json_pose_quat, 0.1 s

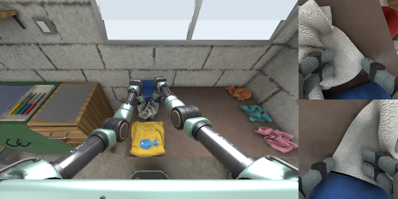R 637 -59 23, -2 5 -100, -34 94 5, 38, tips 0 -28 145, 12 27 146, -12 27 146. L 611 74 25, -2 -4 -100, 49 87 -5, 37, tips 0 28 145, 12 -27 146, -12 -27 146. Base. Head 0 50. Camera 133 0 688, 64 0 -77, 0 -100 0
{"right": {"position": [0.637, -0.059, 0.023], "rotation": [0.004, 0.175, -0.984, -0.026], "gripper": 0.038, "thumb": [0.000, -0.028, 0.145], "index": [0.012, 0.027, 0.146], "middle": [-0.012, 0.027, 0.146]}, "left": {"position": [0.611, 0.074, 0.025], "rotation": [0.007, -0.256, -0.966, 0.023], "gripper": 0.037, "thumb": [0.000, 0.028, 0.145], "index": [0.012, -0.027, 0.146], "middle": [-0.012, -0.027, 0.146]}, "base": [0.000, 0.000, 0.000], "head": [0.001, 0.874]}

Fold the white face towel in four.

{"right": {"position": [0.637, -0.060, 0.024], "index": [0.012, 0.027, 0.147], "middle": [-0.012, 0.027, 0.147]}, "left": {"position": [0.610, 0.075, 0.024], "rotation": [0.006, -0.256, -0.966, 0.024], "gripper": 0.038, "index": [0.012, -0.027, 0.147]}, "head": [0.001, 0.872]}
